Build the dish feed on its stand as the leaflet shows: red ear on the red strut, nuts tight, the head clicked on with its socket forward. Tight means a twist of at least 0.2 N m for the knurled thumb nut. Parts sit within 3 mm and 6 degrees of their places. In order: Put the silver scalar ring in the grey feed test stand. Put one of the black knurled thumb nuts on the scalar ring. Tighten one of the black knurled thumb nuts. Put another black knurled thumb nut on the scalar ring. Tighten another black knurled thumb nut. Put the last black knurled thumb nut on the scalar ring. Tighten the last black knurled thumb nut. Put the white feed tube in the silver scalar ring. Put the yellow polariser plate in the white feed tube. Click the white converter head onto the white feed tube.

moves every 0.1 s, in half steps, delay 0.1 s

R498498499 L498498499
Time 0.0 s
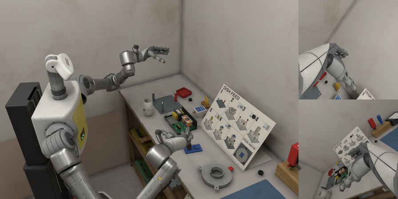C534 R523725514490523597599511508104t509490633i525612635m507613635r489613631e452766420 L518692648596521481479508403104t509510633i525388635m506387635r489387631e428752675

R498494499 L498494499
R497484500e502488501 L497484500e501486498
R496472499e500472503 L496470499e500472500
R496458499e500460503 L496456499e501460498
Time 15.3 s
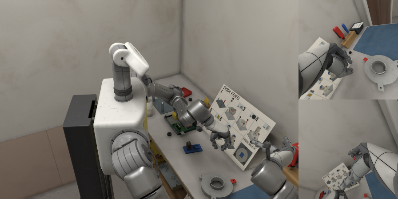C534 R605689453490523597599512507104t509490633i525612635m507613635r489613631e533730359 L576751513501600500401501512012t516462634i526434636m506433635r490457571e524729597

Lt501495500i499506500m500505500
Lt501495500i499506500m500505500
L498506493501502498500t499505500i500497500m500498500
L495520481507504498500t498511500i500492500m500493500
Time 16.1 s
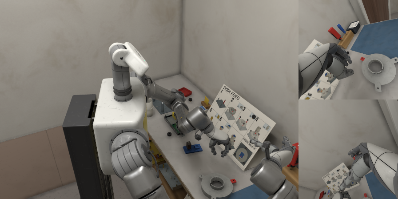C534 R604689453490523597599512507104t509490633i525612635m507613635r489613631e533730359 L575758507503600507401501517023t515469634i525430636m506430635r490457571e527734589

L488564439518512497500t498511500i500489500m500489500e522524438
L491554448515510497500t498511500i500489500m500489500e520516447
L492542460513508497500t498511500i500489500m500489500
L493530474508506499500t498511500i500489500m500489500
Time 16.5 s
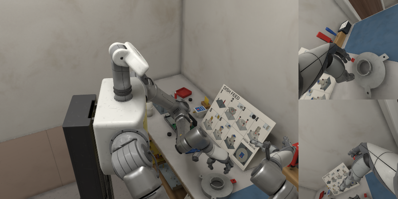C534 R604689453490523597599511507104t509490633i525612635m507613635r489613631e533730359 L573772495506598521403501525051t513483634i526415636m507415635r490457571e532740576

L494516485t498511500i500489500m500489500
L498508493501502498500t498510500i500490500m500490500
L497504497
L498500499500500500500
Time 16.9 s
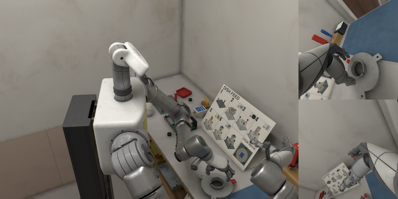C534 R604689453490523597599512507104t509490633i525612635m507613635r489613631e533730359 L573776491507597525404500527078t511496634i526401636m507401635r490457571e533742572

hold
hold
hold
L499514502
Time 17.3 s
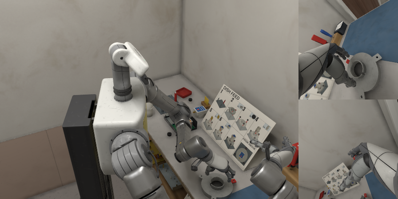C534 R604689453490523597599512507104t509490633i525612635m507613635r489613631e533730359 L573776490507597525404500527085t510500634i526399636m507399635r490457571e533742571

L499530502
L497542500
L497542500t500501500m500502500
L499536502t500498500i500502500e495504503
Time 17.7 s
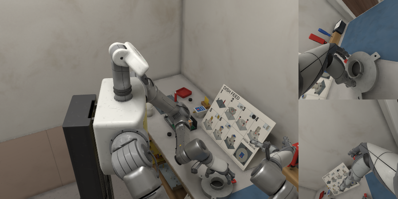C534 R604689453490523597599512507104t509490633i525612635m507613635r489613631e533730359 L573782490507597525404500527085t510499634i526399636m507399635r490457571e531743571

L499526502t500493500m500504500
L499514502t500501500i500499500m500501500
Lt500500499i500501500
Lt500493500i500504500m500504500
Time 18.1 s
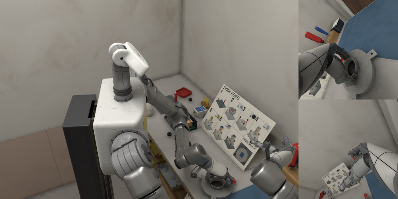C534 R604689453490523597599512507104t509490633i525612635m507613635r489613631e533730359 L573787490508597525404501527079t511496634i525400636m507402635r490457571e530744572

Lt501480500i500509500m500510499r500500497
Lt502470498i500516500m500516498
Lt502465494i500521499m500518497r500500497
Lt502467494m500512498r500500497
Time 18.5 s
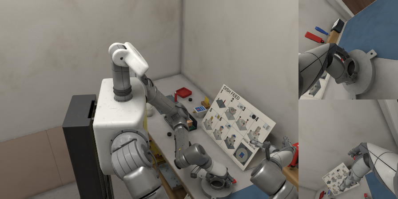C534 R604689453490523597599512507104t509490633i525612635m507613635r489613631e533730359 L573787490508597524404501527066t512490635i524404636m507410634r490457569e530744572

Lt503463491i500516498m500519496r500500497
Lt503464492r500500497
Lt503464492i500515499r500500497
Lt503463492r500499497
